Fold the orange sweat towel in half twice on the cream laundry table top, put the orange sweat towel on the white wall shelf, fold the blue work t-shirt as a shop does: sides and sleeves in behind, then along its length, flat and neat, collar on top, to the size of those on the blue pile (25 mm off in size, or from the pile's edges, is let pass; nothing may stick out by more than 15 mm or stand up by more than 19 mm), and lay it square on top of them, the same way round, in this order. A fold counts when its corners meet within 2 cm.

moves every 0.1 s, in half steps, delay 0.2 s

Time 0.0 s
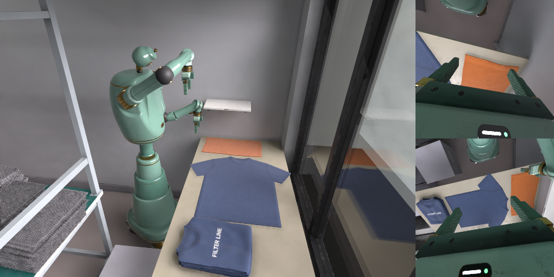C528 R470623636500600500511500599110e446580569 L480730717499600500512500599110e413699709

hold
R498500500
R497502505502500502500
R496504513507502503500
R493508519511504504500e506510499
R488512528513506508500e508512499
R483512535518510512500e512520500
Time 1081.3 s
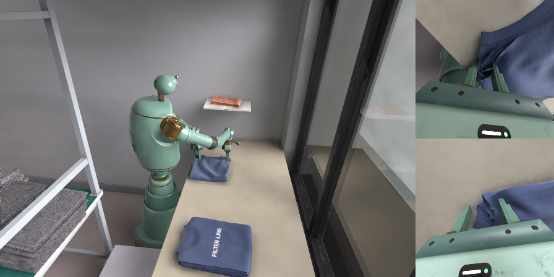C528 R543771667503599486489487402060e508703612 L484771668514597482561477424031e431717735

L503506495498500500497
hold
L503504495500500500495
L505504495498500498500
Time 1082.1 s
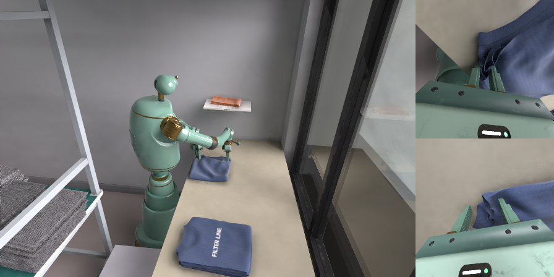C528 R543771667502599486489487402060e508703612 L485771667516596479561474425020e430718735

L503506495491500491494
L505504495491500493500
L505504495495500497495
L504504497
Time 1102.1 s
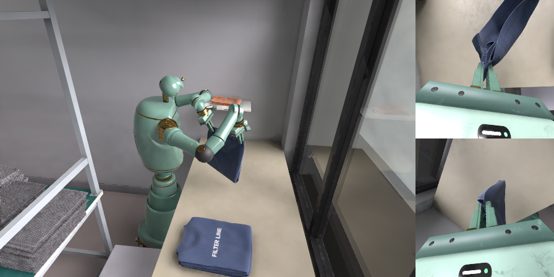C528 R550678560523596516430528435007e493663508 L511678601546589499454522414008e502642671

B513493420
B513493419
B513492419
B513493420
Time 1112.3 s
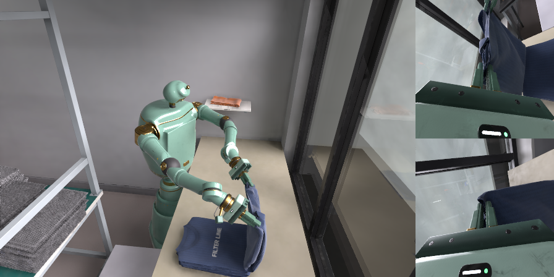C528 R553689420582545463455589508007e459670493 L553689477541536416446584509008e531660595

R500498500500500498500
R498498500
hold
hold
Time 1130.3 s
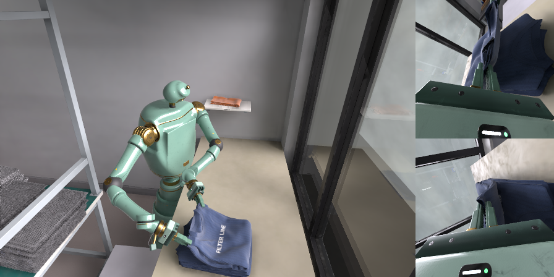C528 R486730434587545483455589508007e385697492 L497730490538529412453588509008e518697596

R524460497500502500500 L520462495
R524460497500504500500 L520462495
R524460497 L522462497500500502500
R526462496498502498500 L522462499500498502500
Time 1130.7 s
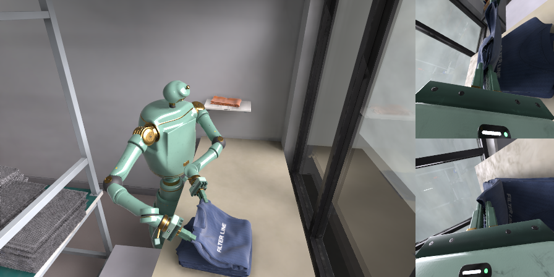C528 R491722433587546481455589508007e388693489 L501723489538530413452587508008e522693596

R525464494 L522462497
R526464496498502500500 L522462497
R526462496 L524464497502500500500
R528464496500502500500 L524464497502498502500
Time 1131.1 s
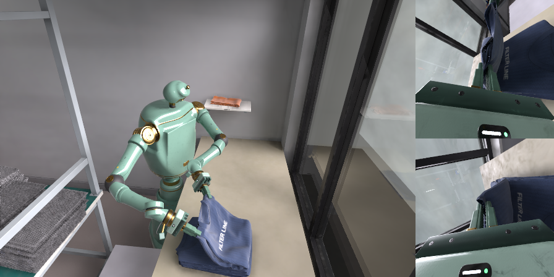C528 R496715432587545479455589508007e392691487 L506715488539531413451587508008e525689596

R528466496500504500500 L524466497
R527466494498504498500 L524466497
R530466496 L524466497
R530468496498502498500 L524466497500500500500
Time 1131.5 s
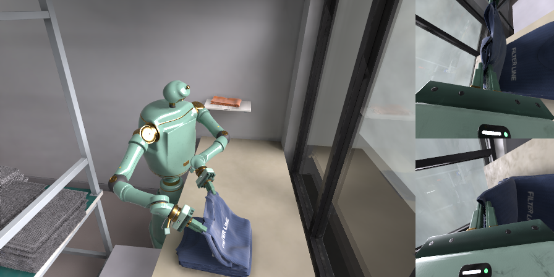C528 R503707430586546477455589508007e398690485 L511707487539532414450586509008e528684597

R529468494498504498500 L525468494500498502500
R530466496498504498500 L525468494
R531464493498504498500 L526466496
R533466493498504498500 L528464496502498500500
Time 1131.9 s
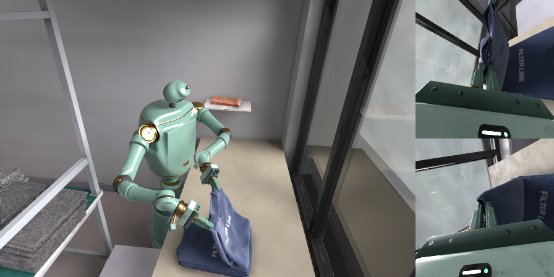C528 R509701429586544475456590508007e405690484 L517701486540533414449585509008e530679597

R534466495497506496500 L530466496
R534466495497506496500 L527466494500500502500
R533466493497504496500 L529466494
R535466493497504496500 L532468495500498500500
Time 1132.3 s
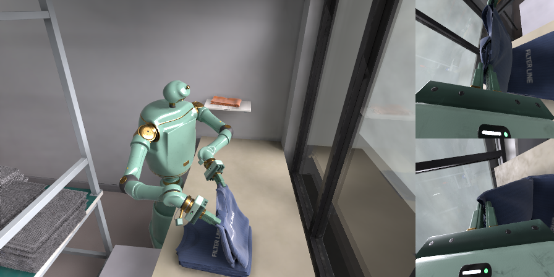C528 R518693427586543471458590508007e413689483 L523693484540534415448585509008e532673597

R535470493497504496500 L530472496
R536474495496504499500 L529474494500500502500
R536476495496506499500 L529476494500500502500
R537480493497506496500 L530478496
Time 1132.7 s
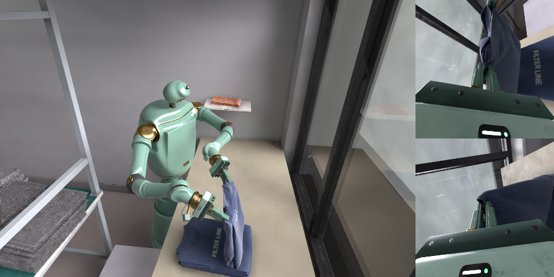C528 R525687426586541468460591508007e422687482 L530688483541534415448585509008e534669598

R537484493497504496500 L530482496502498500500
R537488493497504496500 L529486494
R540490494497506496500 L529492494e500474498
R540494494497506494500 L531492493e502472502
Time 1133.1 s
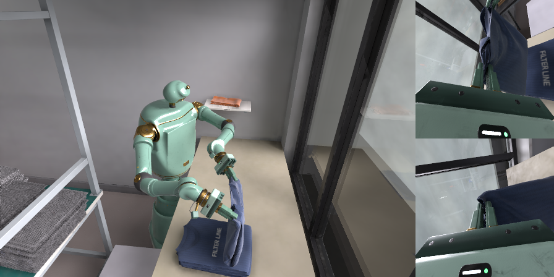C528 R533683424585539465461592507007e431685483 L536684481541536416447584510008e534666597

R540494494497506494500 L532492495e500484498
R539494492497506494500 L529494494e498488498
R541492492495506495500 L529494494e495476497
R541496492495506495500 L529494494498500500500e495478495
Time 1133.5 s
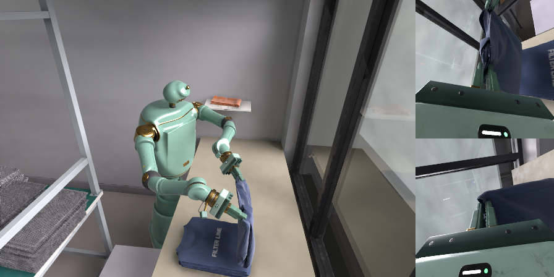C528 R542683422585535461464593507007e440683486 L543683480541536416447584510008e534661597

R543494492497506494500 L531494493e495486497
R543496492497506494500 L533494493500500500500e493486495
R539496492497506494500 L531496493e491488493
R535496493497504494500 L525496494
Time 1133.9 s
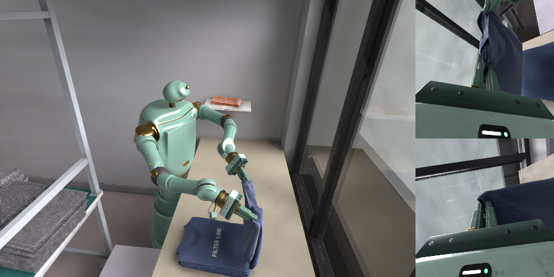C528 R552682420585531457468595506007e451678490 L550682478541535416447584509008e532657596

R530494496497504496500 L518496497
R522496497 L514496500
R512496498500502498500 L508498501
hold
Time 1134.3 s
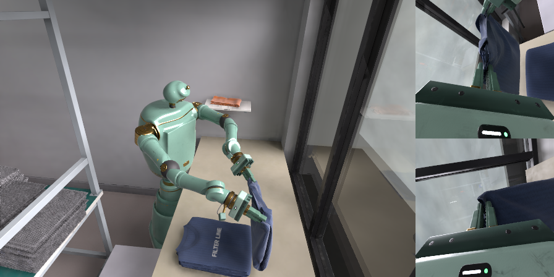C528 R559682419584528455471595505007e461671495 L555682476541536416446584510008e531657595

L498498500
hold
hold
hold
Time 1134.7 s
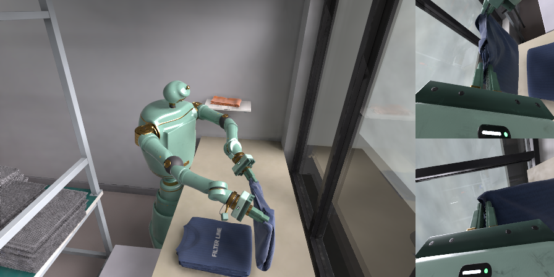C528 R560682419584528454471596505007e462669495 L556682476541536416446584510008e531657595

hold
hold
hold
hold
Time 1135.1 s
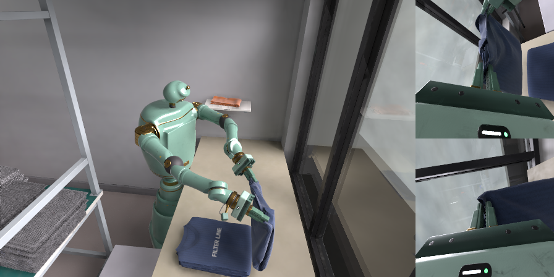C528 R560681419584528454471596505007e462669495 L556682476541536416446584510008e531657595

hold
hold
hold
hold
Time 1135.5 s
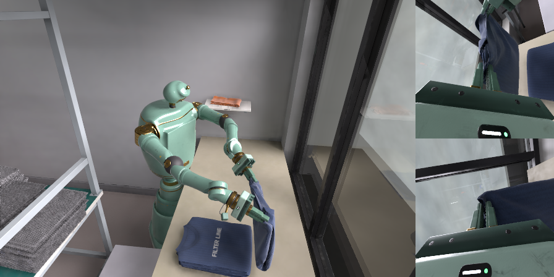C528 R560681419584528454471596505007e462669495 L556682476541536416446584510008e531657595

hold
hold
hold
hold
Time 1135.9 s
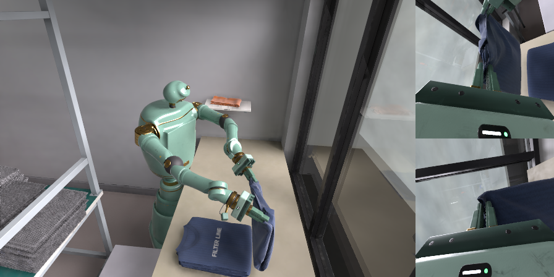C528 R560681419584528454471596505007e462669495 L556682476541536416446584510008e531657595

hold
hold
hold
hold
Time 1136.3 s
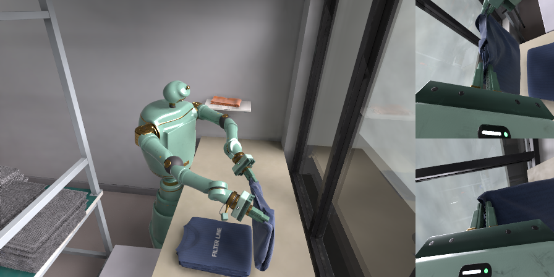C528 R560681419584528454471596505007e462669495 L556682476541536416446584510008e531657595

hold
R500502502 L498502502
R500506502 L498508502e500498500
R498512502 L501512504e500494500
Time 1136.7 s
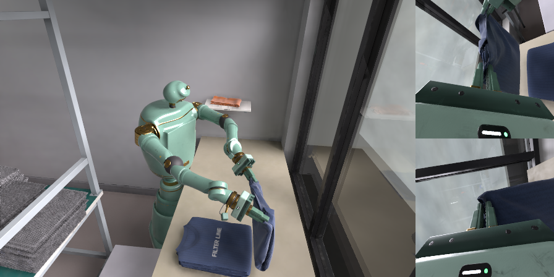C528 R560682419584528454471596505007e462669495 L556682476541536416446584510008e531657595

R497518505 L499516504e500496500
R497522505 L499520504
R496524503 L499524504
R496526503 L499526504
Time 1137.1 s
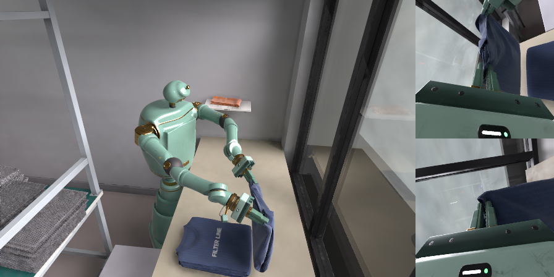C528 R560686419584528454471596505007e461673495 L556686476541536416447584510008e531657595

R494526501 L496528503
R490524501500500502500 L494526503
R488522502 L492524503
R486518504500500502500 L490518503
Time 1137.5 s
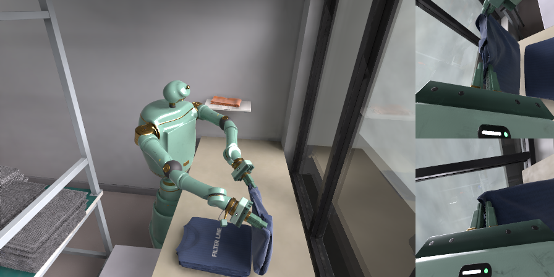C528 R559692420584529454470595506007e460677495 L556692477541536416446584510008e531661595

R485514506500498502500 L488514504
R480508505501496504500 L485508506
R477504505503496504500 L481506507
R471504506503496504500 L477504507
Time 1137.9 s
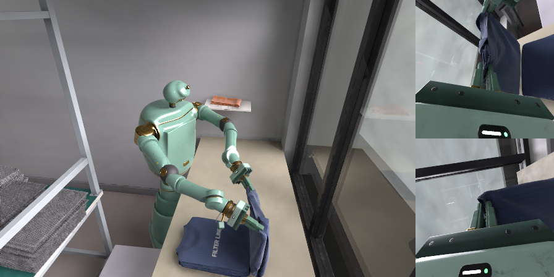C528 R556695420584531455468595506007e455682493 L553695477541536416446584509008e531663595

R469504509501494504500 L475504508
R469504509503494504500 L475504508
R471504508503496504500 L477504507
R473506506503496504500 L479506507
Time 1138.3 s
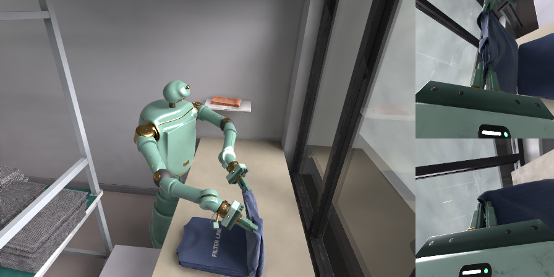C528 R549697422584535459465593506007e447686490 L548697479541536416447584509008e533663596

R473508506502496502500 L481508507
R475508506502496502500 L483510507
R475508506500496502500 L481510507
R477510507500496502500 L483510507
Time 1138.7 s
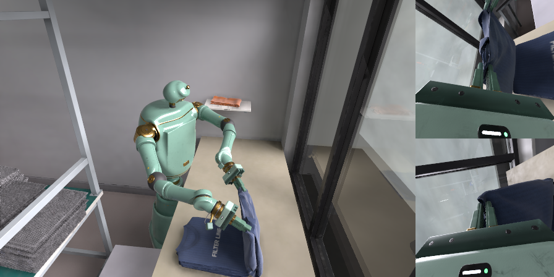C528 R543699422584537462462592507007e441689488 L544699480541536416447584509008e533664597

R475510506502496502500 L483512507500502498500
R477512505502496502500 L482514505
R477512505502496502500 L482514505
R477514507503496504500 L482512505
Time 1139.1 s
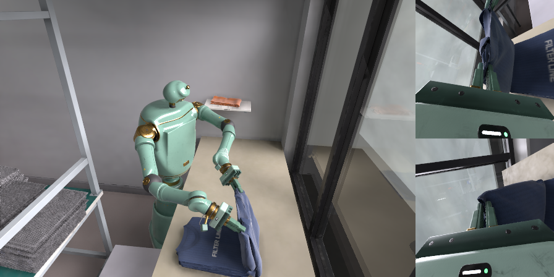C528 R538701424585539464461592507007e435691487 L541702481541535416447584510008e533666597

R475512506 L483512507498500498500
R477514507502496502500 L483514507
R477514505502496502500 L485514506
R479514505502496502500 L482514505500502500500
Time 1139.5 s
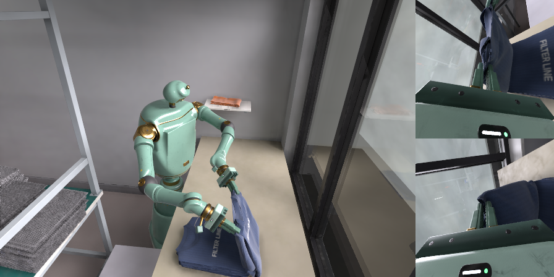C528 R533705425585541467459591508007e430693486 L537705482541534415448585509008e533669597

R477512505 L482514505
R477512505500498502500 L483514507500500498500
R477514505500498502500 L483514507500500498500
R479514505502496500500 L482514505
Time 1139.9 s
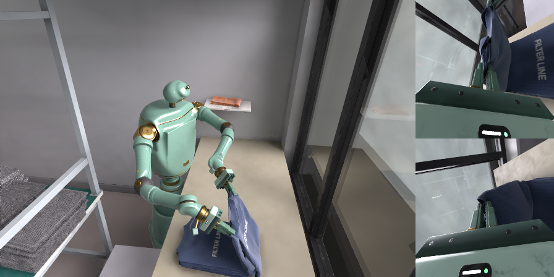C528 R528708426585543469457590508007e424695486 L534708483540534415448585509008e533672597

R479514507502496500500 L482514505e496524501
R477514505 L483514507
R479514505500498500500 L485514506500502498500
R479514507502498500500 L483516507
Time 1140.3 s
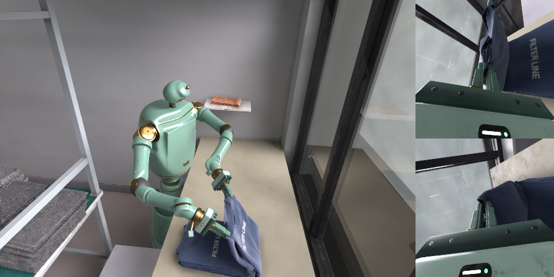C528 R523712427585544471457590508007e419696486 L530712484540534415448585509008e532676597

R479514507502498502500 L482516505
R479516505 L482516505
R479516507500496500500 L483516507498500498500
R479516507502496500500 L483516507
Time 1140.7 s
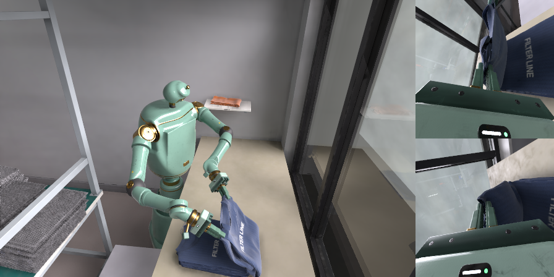C528 R518715428585545473456589508007e415697486 L526716485540533415449585509008e531678597

R479516505 L482514505
R479514505500498500500 L482516505
R479516505502496500500 L482516505
R479516505 L483516507
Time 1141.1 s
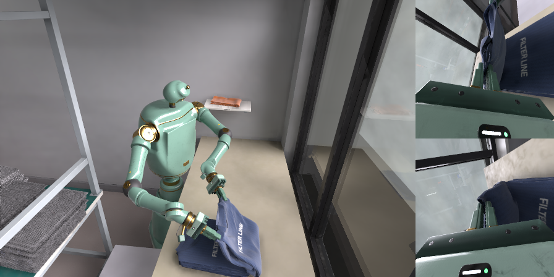C528 R514719429586545475456589508007e410698487 L523719486540532414449586509008e530682597

R480516505 L483516507500502498500
R481516507500498500500e480498501 L482516505
R479516505 L482516505
R479516505502498500500 L482516505
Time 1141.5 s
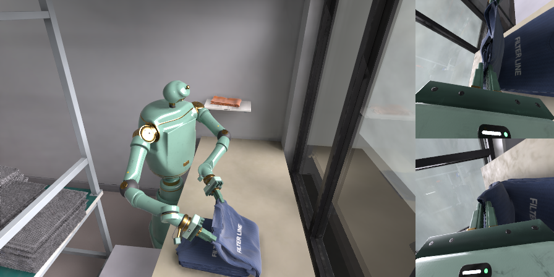C528 R510722430586545477456589508007e406699488 L519723487539532414450586509008e528684597

R480516505 L483516507
R480516505500498500500 L485516506
R479516505500498500500 L482518505498502498500
R479516505502498500500 L480518505
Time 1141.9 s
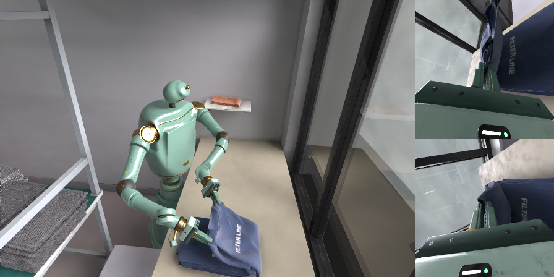C528 R506726431587545478456589508007e402700489 L516726488539532414450586509008e526687597

R480518505502498500500 L482516505
R482516505500498500500 L484516504
R486512504500498500500 L486514504
R488510504 L490510503
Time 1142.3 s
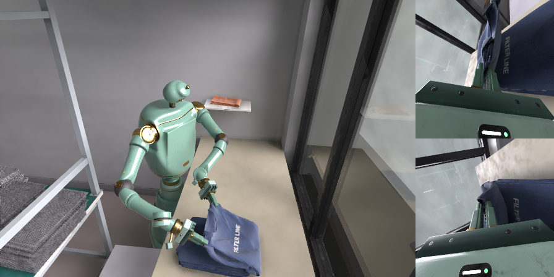C528 R501731432587545480455589508007e399701490 L512731488539531413450586509008e524690597

R492506503 L492506503
hold
hold
hold
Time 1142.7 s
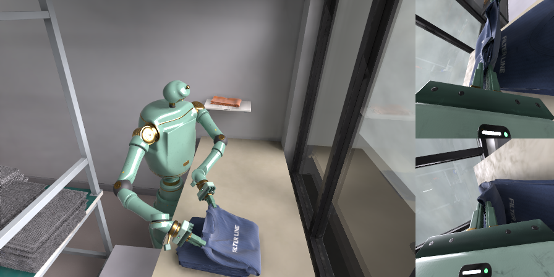C528 R500732432587545481455589508007e398702491 L510732489539531413451586509008e523692596

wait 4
R496500501 L496500503
R494502501 L494502503
R490506503500498500500 L492506501500502498500
R488506504 L490508501
R486508504 L488508504
